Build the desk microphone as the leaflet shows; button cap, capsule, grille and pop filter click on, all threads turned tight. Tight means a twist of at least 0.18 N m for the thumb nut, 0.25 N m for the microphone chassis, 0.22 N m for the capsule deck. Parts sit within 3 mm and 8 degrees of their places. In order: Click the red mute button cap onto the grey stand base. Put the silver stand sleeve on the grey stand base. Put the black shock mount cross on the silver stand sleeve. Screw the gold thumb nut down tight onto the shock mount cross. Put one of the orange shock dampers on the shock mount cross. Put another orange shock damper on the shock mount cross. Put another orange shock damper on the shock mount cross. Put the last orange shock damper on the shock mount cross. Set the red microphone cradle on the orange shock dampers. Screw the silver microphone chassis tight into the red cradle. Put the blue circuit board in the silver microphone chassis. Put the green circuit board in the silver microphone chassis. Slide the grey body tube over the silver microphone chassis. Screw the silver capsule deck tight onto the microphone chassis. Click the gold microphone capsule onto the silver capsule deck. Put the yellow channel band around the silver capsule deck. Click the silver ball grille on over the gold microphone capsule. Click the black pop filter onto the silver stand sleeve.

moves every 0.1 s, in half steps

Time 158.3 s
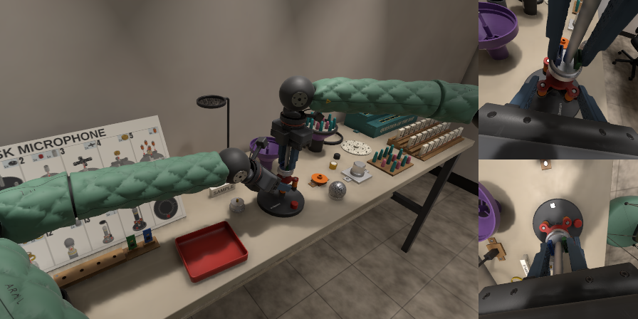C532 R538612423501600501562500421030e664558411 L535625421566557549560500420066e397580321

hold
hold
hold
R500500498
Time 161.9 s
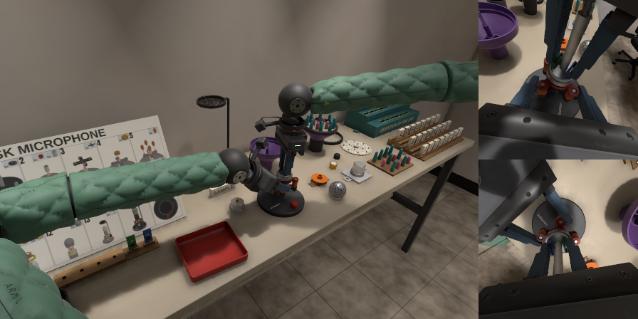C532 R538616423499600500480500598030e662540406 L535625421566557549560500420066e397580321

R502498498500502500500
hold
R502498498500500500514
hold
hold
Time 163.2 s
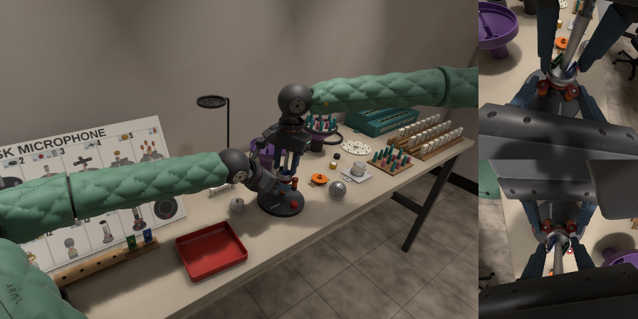C532 R538616423500600499416500554044e662544407 L535625421566557549560500420066e397580321

R502498500500394502500
R502496498500396502500e497528510
R502496498500394500500
R500496498502392500500
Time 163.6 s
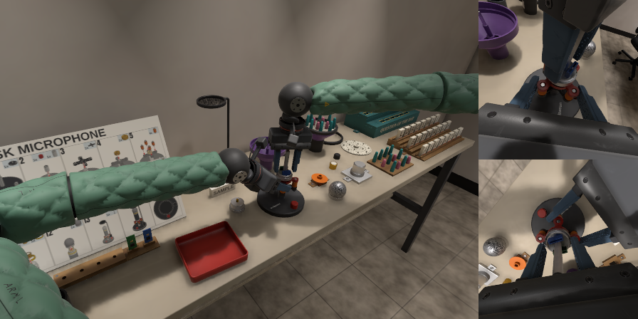C532 R538616423500600499402500479044e663549409 L535625421566557549560500420066e397579321

R502498498502392500500
R502498498500394500500e494526508
R502496498500396500500
R500496498500394500500
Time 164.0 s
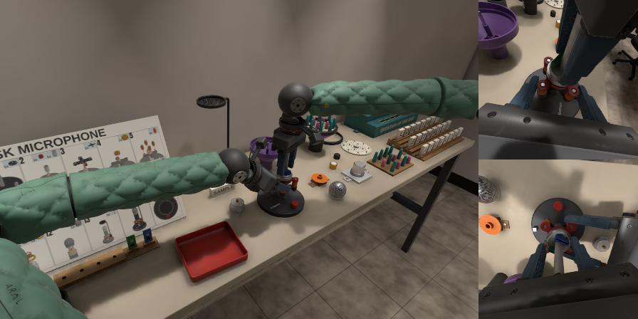C532 R538616423500600499445500417044e663554410 L535625421566557549560500420066e397580321

R500498498500392500500e496524508
R502498498500396500500
R502496498500418500500
R502498498500438500460
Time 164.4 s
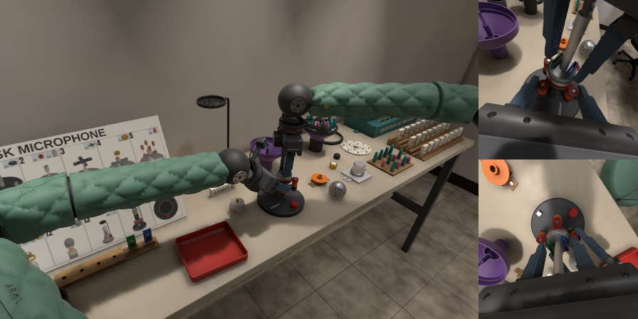C532 R538616423501600500510499400044e663558411 L535625421566557549560500420066e397580321

R500496498500468502460
R500496498500488502462
hold
R500496498500504500500
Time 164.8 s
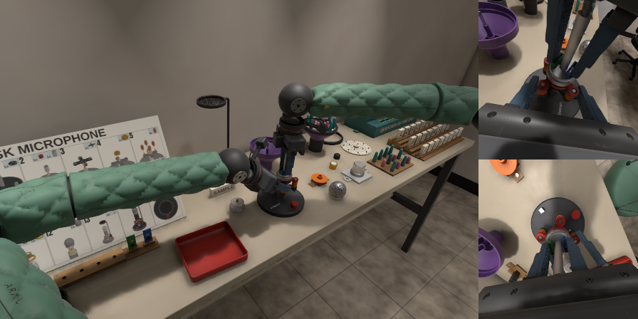C532 R538616423500600500519500402030e664559411 L535625421565557549560500420066e397580321

R500496498500522500500
R500496498500546500500e494492500
R500496498502576500500
R500496498502596500500
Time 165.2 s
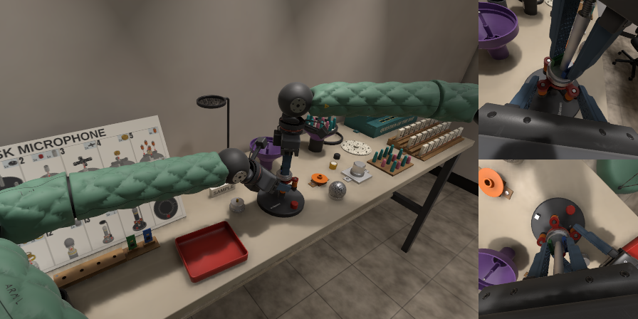C532 R538616423500600500478500402030e663557411 L535625421566557549560500420066e397580321

R500498498500606500500e492490500
R502498500500606502500
R500496498502610500500
R500496498500608500500e490484499
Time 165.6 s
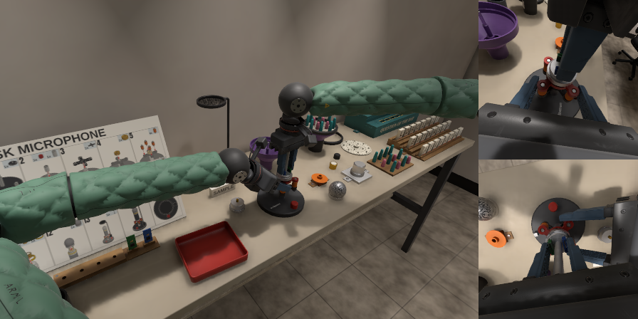C532 R538616423500600500415500447030e663553410 L535625421566557549560500420066e397580321

R500496498500608500500
R502496500500608500500
R502498500500608500500e488484499
R502498500500608500500
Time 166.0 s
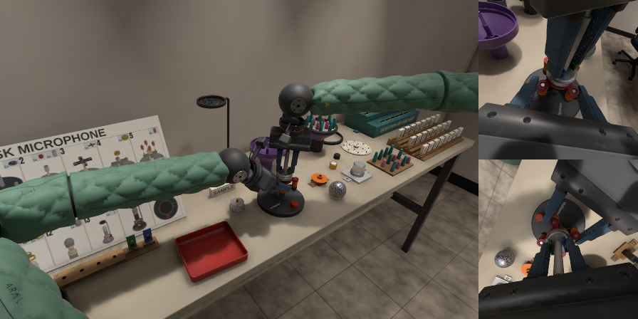C532 R538616423500600499403500523030e663548408 L535625421566557549560500420066e397580321

R500496498500610500500
R502496500500610500500e486478497
R502496500500608500500
R502496498500604500500
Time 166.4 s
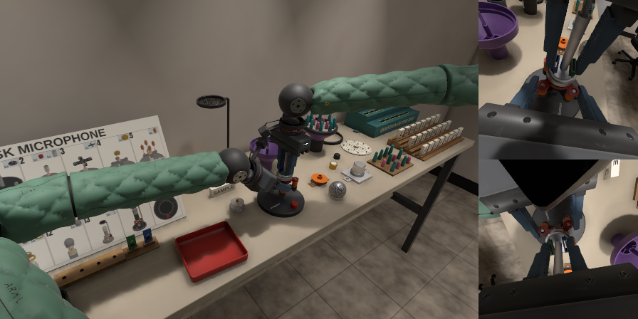C532 R538616423499600500448500585030e662543407 L535625421566557549560500420066e397579321

R502496498500586498500
R502498500500564500500
R502498500500534500500
hold
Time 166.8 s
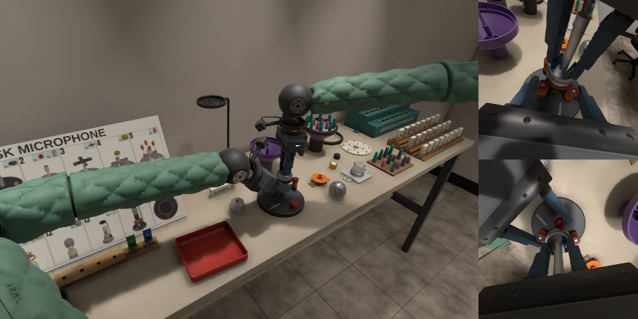C532 R538616423500600500485500599030e662540406 L535625421566557549560500420066e397580321

hold
R502496498500500500514
hold
hold
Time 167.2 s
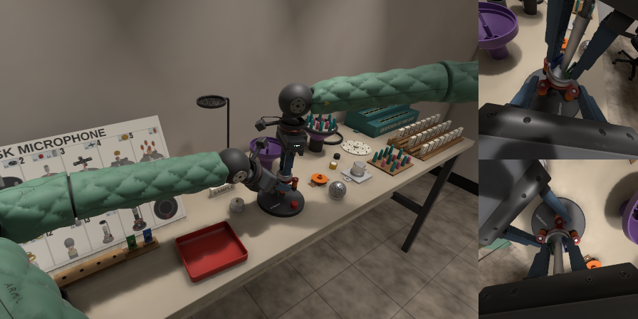C532 R538616423500600500485500599040e662540406 L535625421566557549560500420066e397579321

hold
R502498498500496500500
R502498498500478500500e490508505
R500498498500454500500
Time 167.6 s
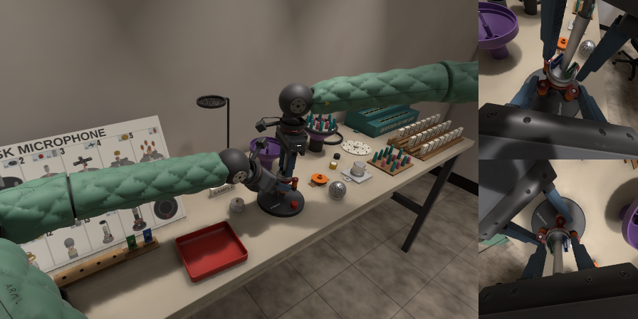C532 R538616423500600500474500597044e662540406 L535625421566557549560500420066e397580321

R500496498500426500500
R500496498500406500500
R502498498500396500500e495534514
R502498498502394500500
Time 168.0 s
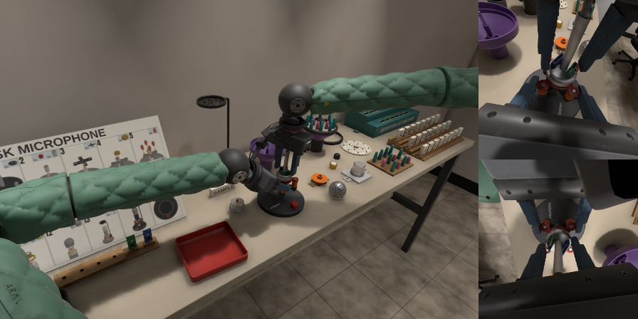C532 R538616423500600500419500558044e663545407 L535625421566557549560500420066e397580321

R502498498502392500500e495526510
R500498498500392500500
R500496498500392500500
R500498498500394500500
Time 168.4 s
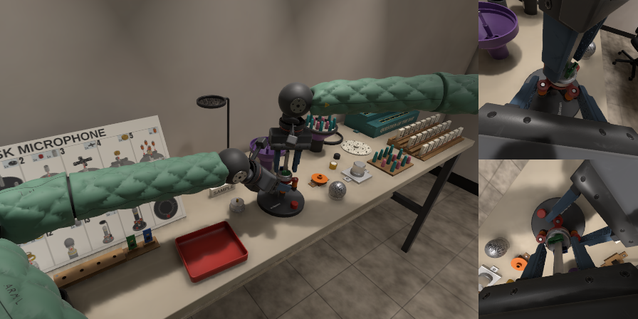C532 R538616423500600500401500483044e663550409 L535625421566557549560500420066e397580321

R502498498500394500500e491528511
R502498498500394500500
R500496498500392500500
R500498498500394500500e493524508
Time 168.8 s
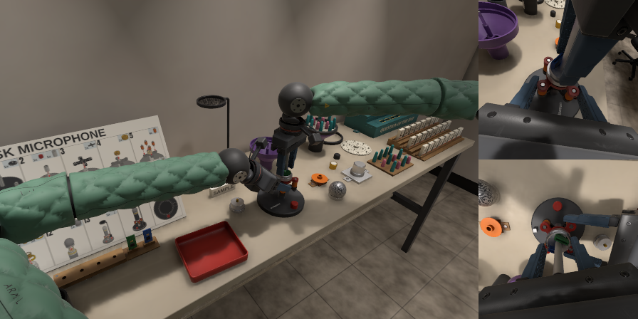C532 R538616423500600500442500418044e663555410 L535625421566557549560500420066e397580321

R500498498500392500500
R502496498500398500500
R502496498500416500500
R502498498500440500460e496512504
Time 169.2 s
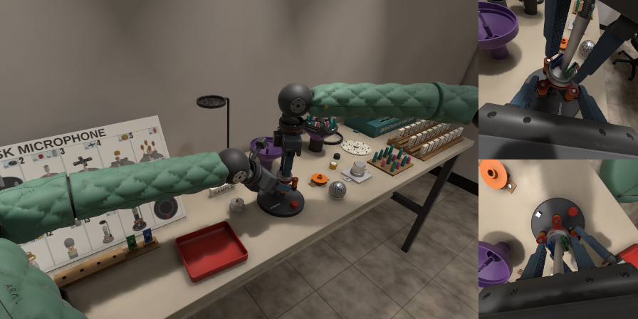C532 R538616423500600500505500400044e664558411 L535625421566557549560500420066e397580321

R500498498500466502460
R500496498500488500460
hold
hold
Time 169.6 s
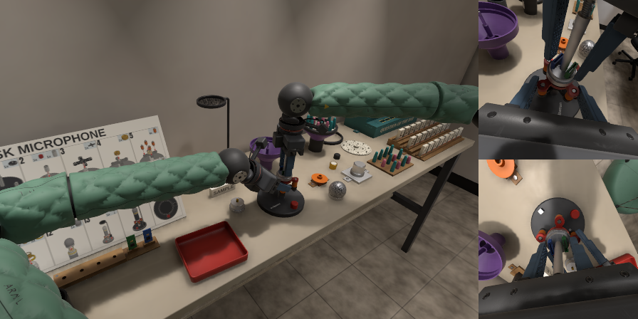C532 R538616423500600500516500401040e663558411 L535625421566557549560500420066e397580321

R500498498500500500460
hold
hold
R500498498500504502500
R500498498500522502500
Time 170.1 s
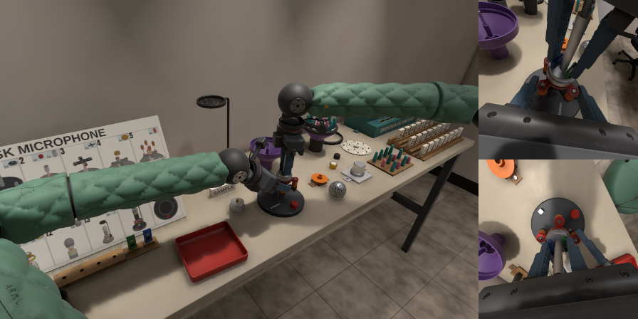C532 R538616423500600500515500401030e663558411 L535625421566557549560500420066e397580321

R502498498500546500500
R500498498500574500500
R500498498502596500500e492490500
R500498498502606500500
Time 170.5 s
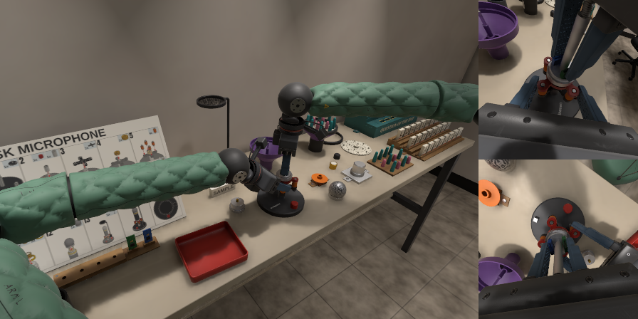C532 R538616423500600500466500406029e663556411 L535625421566557549560500420066e397580321

R502498498500606500500e492484498
R502498498500608500500
R502498498502608500500
R500498498502606500500e492484498
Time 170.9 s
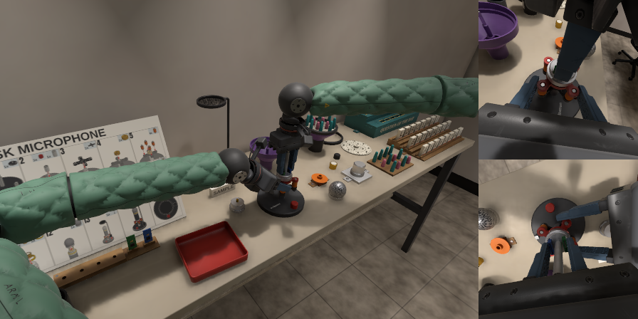C532 R538616423500600500409500458029e663552409 L535625421566557549560500420066e397580321

R500498500500606500500
R500498500500604500500
R502498500502606500500e488484499
R502498498502608500500
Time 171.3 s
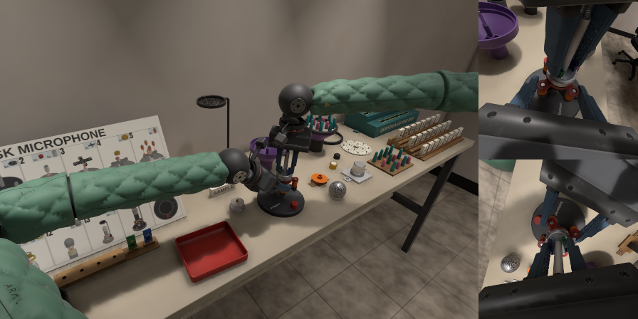C532 R538616423500600500406500534029e663547408 L535625421566557549560500420066e397580321

R502498498500606500500e488480497
R502498498500608500500
R502498498500604500500
R502498498500586500500
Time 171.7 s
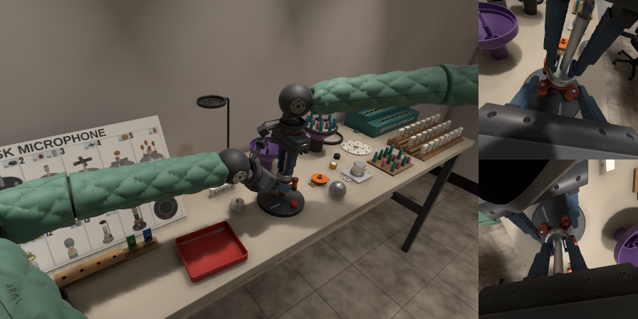C532 R538616423499600500457500590029e662542406 L535625421566557549560500420066e397580321

R502498500500562500500
R502498498500534498500e486494503
hold
R502498498
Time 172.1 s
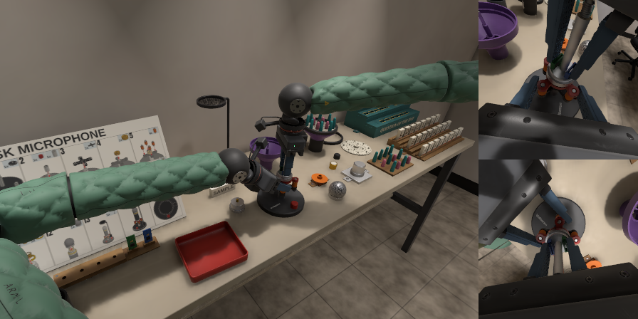C532 R538616423500600500485500599029e662539406 L535625421566557549560500420066e397580321

hold
R502498498500500500514
hold
hold
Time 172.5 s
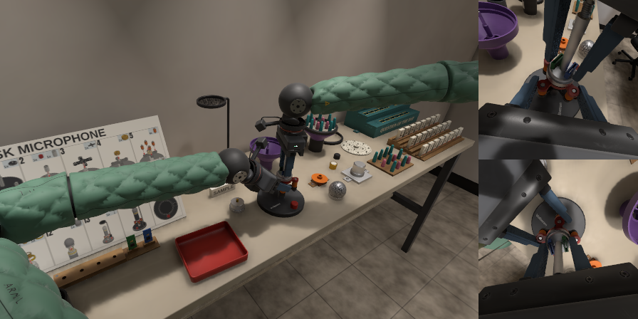C532 R538617423500600500485500599044e662539406 L535625421566557549560500420066e397580321

hold
R502496498500496500500
R502496498500478500500
R500496498500454500500
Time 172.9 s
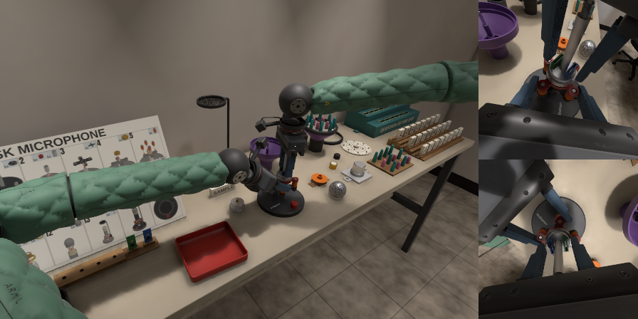C532 R538616423500600500479500598043e662540406 L535625421566557549560500420066e397580321

R500498500500426500500
R500498500500406500500e493530512
R502498498500396500500
R502496498500396500500
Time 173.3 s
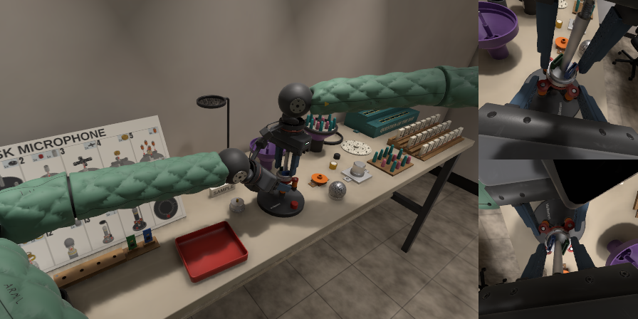C532 R538616423500600500425500566043e662545407 L535625421566557549560500420066e397580321

R502498498500392500500e493532512
R500498498502392500500
R500498498502394500500
R500498498500394500500e495528510
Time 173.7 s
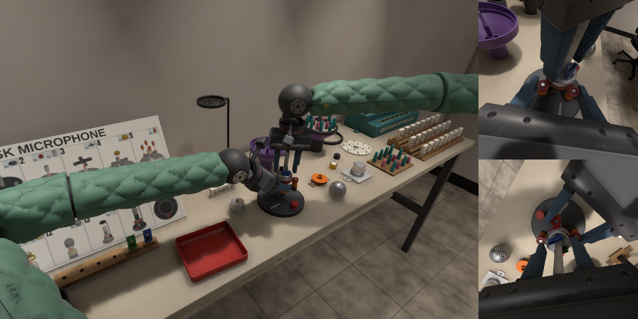C532 R538616423500600500400500493043e663550409 L535625421566557549560500420066e397580321

R502498498500394500500
R500496498500392500500
R500496498500394500500e493526508
R500498498500394500500
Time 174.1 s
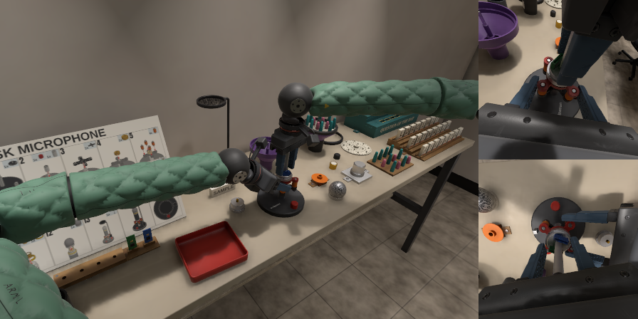C532 R538616423500600500435500424043e663554410 L535625421566557549560500420066e397580321

R502498498500394500500
R502498498500396500500e494526508
R502496498500416500500
R500498498500440500460
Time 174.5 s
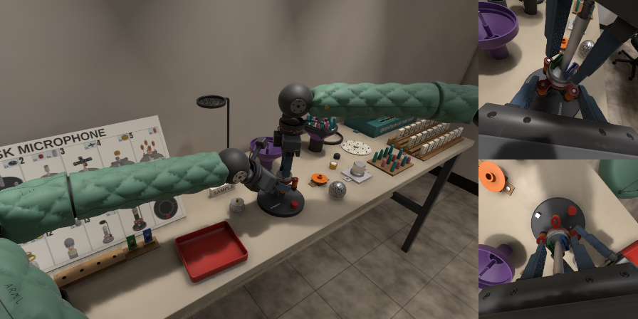C532 R538616423500600500501500400043e664558411 L535625421566557549560500420066e397580321

R500498498500468500460
R500496498500488500460
R502496498500498500470
R502496498500504500500
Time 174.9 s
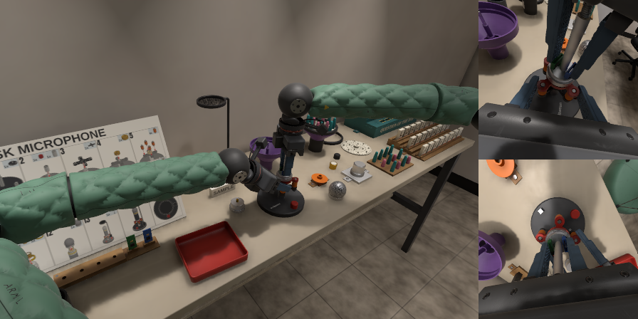C532 R538617423500600500516500401030e664559411 L535625421566557549560500420066e397580321

R502496498500522500500
R500496498500546500500e494492500
R500496498500574500500
R500496498500594500500
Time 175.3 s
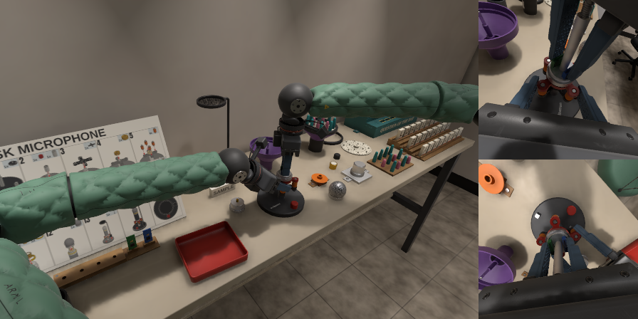C532 R538617423500600500492500400029e663557411 L535625421566557549560500420066e397580321

R502498498500604500500
R502496498500606500500e492484498
R502496498500608500500
R500496498500608500500
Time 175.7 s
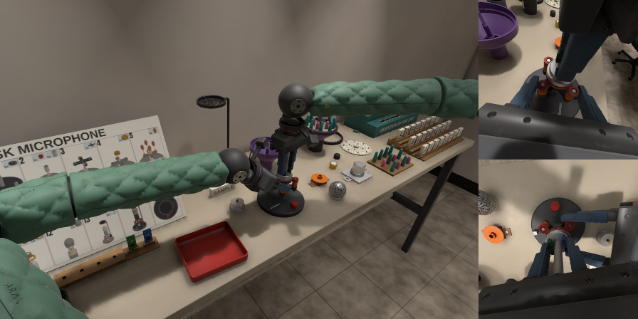C532 R538617423500600500419500441029e663553410 L535625421566557549560500420066e397580321

R500496498500608500500e490484499
R500496498500608500500
R502496498500606500500
R502496498500606500500e490484499
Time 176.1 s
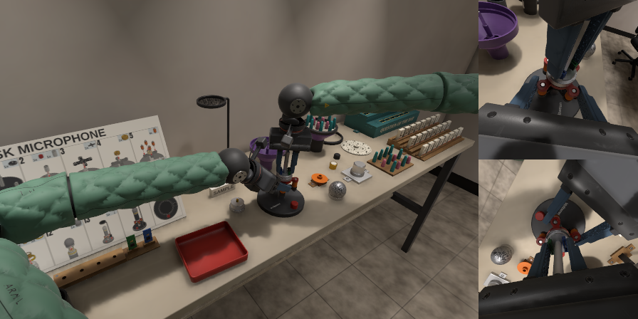C532 R538617423500600500401500515029e663549409 L535625421566557549560500420066e397580321

R502496500500606500500
R500498498500608500500
R502496498500608500500e488480497
R502496498500602500500
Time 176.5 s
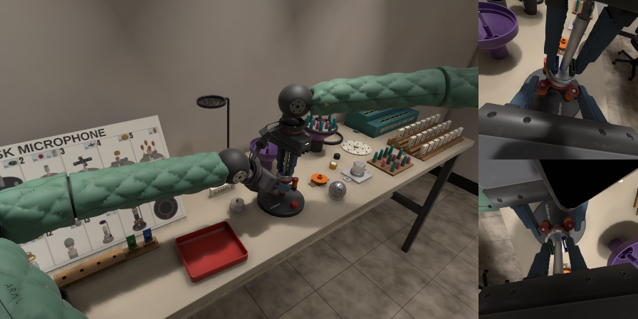C532 R538617423500600500442500581029e662543407 L535625421566557549560500420066e397580321

R502496498500584500500
R502498500500562500500
R502498500500534500500
R502496498500512500500
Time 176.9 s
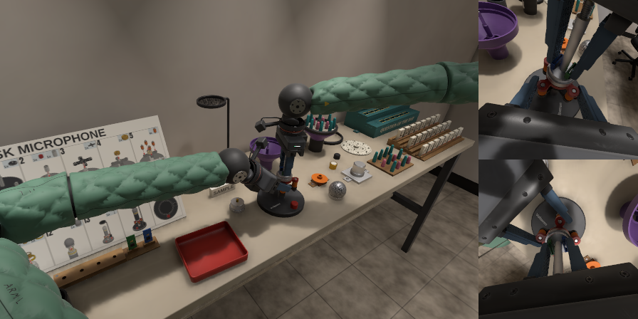C532 R538617423500600500484500599029e662540406 L535625421566557549560500420066e397580321

hold
hold
hold
R502496498500500500514
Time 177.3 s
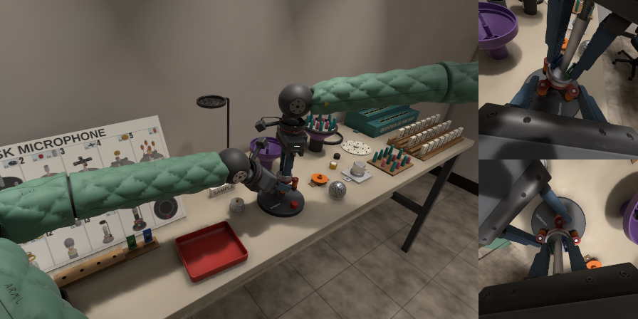C532 R538617423500600500485500599029e662540406 L535625421566557549560500420066e397580321

hold
hold
hold
R500498498
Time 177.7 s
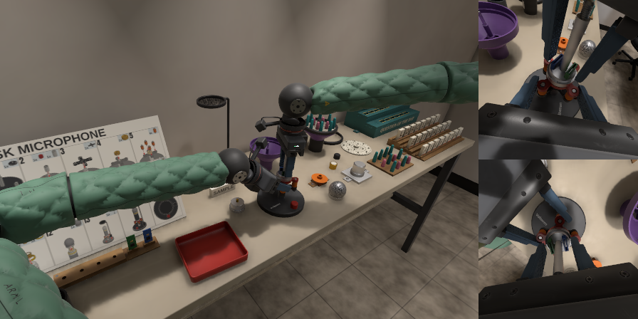C532 R538617423500600500485500599043e662540406 L535625421566557549560500420066e397580321

R500498498500486500500
R500498498500466500500
R500498498500438500500e496518508
R502498500500414500500
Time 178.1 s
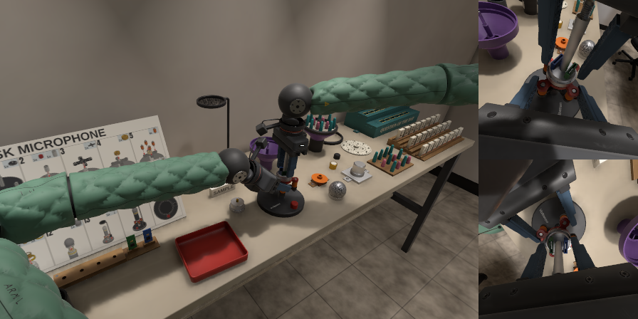C532 R538617423500600500453500588043e662542407 L535625421566557549560500420066e397580321

R502496500500400500500
R502498498500394500500
R500498498500392500500e495530512
R500498498500392500500
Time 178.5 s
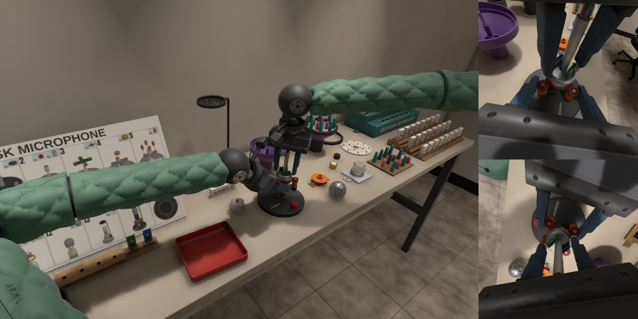C532 R538617423500600499405500530043e663547408 L535625421566557549560500420066e397580321

R500496498502396500500
R502498498500392500500e497530510
R502496498500392500500
R500498498500394500500
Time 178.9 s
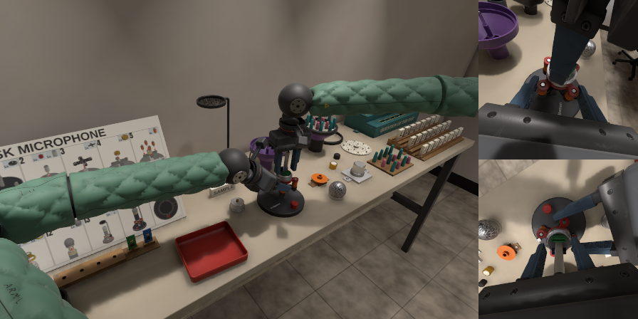C532 R538617423500600500411500454043e663552410 L535625421566557549560500420066e397580321

R500498496500392500500e494526508
R500498498500394500500
R500496498500394500500
R502498498500396500500e494524508
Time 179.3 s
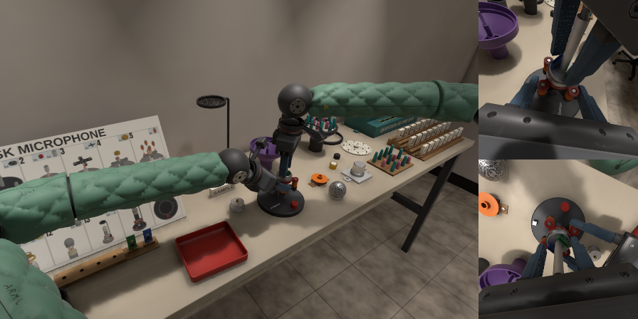C532 R538617423500600500470500405043e663557411 L535625421566557549560500420066e397580321

R502496498500408500500
R502498498500428500460
R500498498500456500460
R500496498500482502464
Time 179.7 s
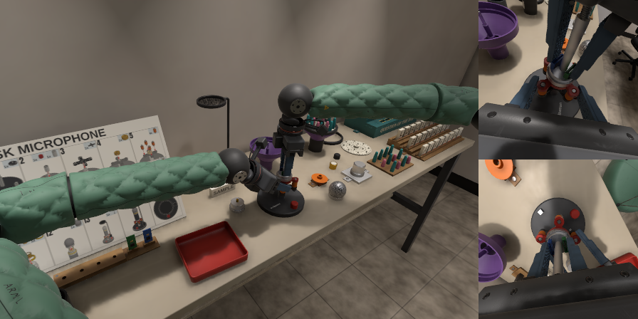C532 R538617423501600500513500401030e664559411 L535625421566557549560500420066e397580321

R500496498
R500496498500500500500
R500496498500514500500
R500496498500534500500
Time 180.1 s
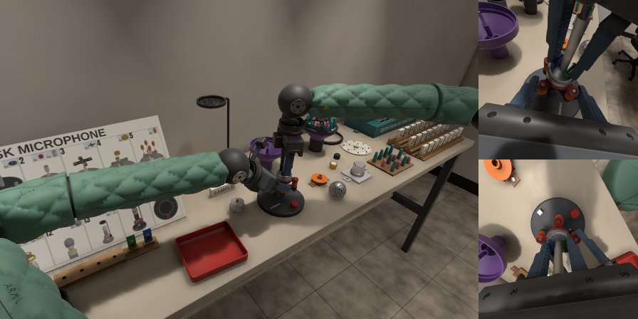C532 R538617423500600500508500400030e664559411 L535625421566557549560500420066e397580321

R500496498500562500500e492492500
R500496498500586500500
R500496498500600500500
R502498498500606502500e494486498
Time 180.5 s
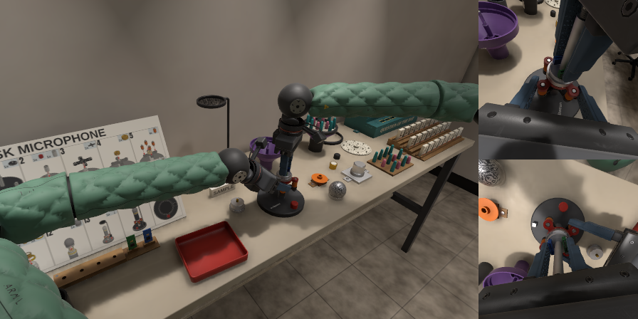C532 R538617423500600499447500415030e663556411 L535625421566557549560500420066e397580321

R502496500502608500500
R502496498500608500500
R500498500500608500500e490486499
R500496500500608500500
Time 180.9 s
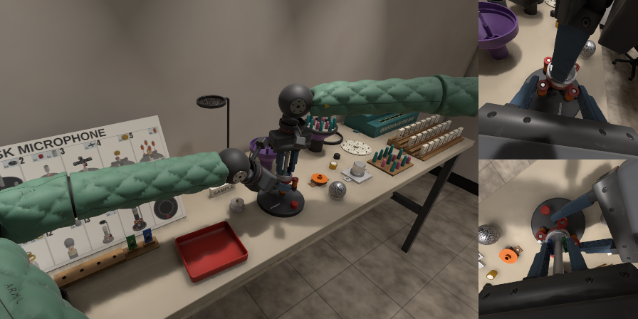C532 R538617423500600499402500478030e663552409 L535625421566557549560500420066e397580321

R500496498500606500500
R502496498500606500500
R502496498500608500500e486482499
R502496500500608500500
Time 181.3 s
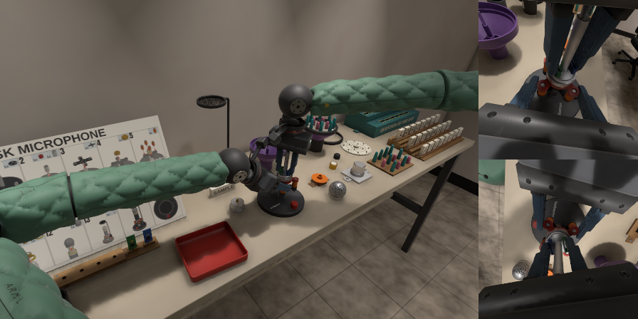C532 R538617423500600500415500553030e663547408 L535625421566557549560500420066e397580321

R502496498500606500500
R502496500500608500500e484480497
R502496498500592500500
R502496498500572500500
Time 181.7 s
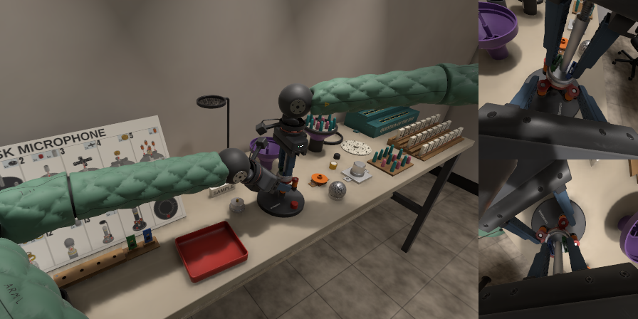C532 R538617423500600500471500596030e662542406 L535625421566557549560500420066e397580321

R502496498500546500500
R502498500500520500500
hold
R502496498
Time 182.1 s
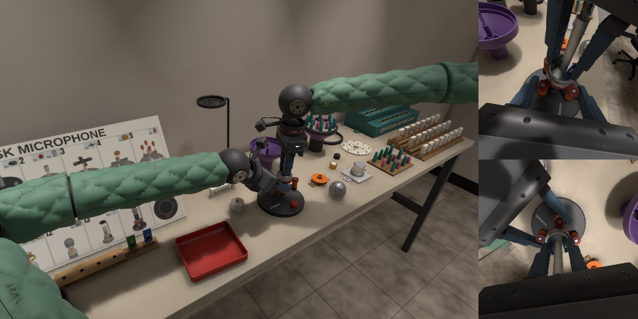C532 R538617423500600500485500599030e662541406 L535625421566557549560500420066e397580321

R502496498500500500514
hold
hold
hold
R500498498500498500500
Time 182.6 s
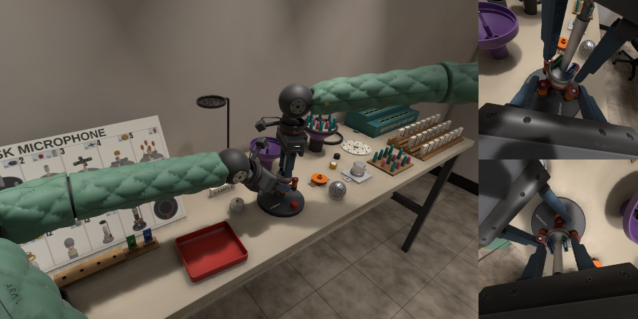C532 R538617423500600500485500599044e662540406 L535625421566557549560500420066e397580321

R500498498500486500500
R502498498500464500500
R502496498500438500500e494518508
R502498498500412500500
